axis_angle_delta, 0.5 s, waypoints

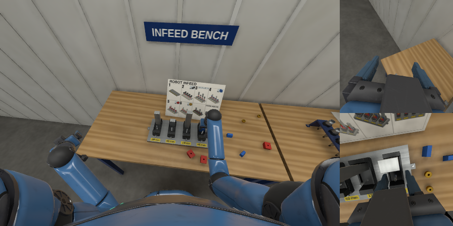R 537 -253 98, 23 -4 -97, -14 -99 0, 49. L 393 508 265, 58 55 -60, 71 -70 5, 94. Base. Camera 105 -2 851, 61 -2 -80, -3 -100 0

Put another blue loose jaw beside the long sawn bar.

right position: -10.8 -15.8 -0.1; rotation: 0.21 -0.04 0.98 27.5; gripper: 6.3
left position: 0.0 0.0 0.0
base: 0.0 0.0 0.0
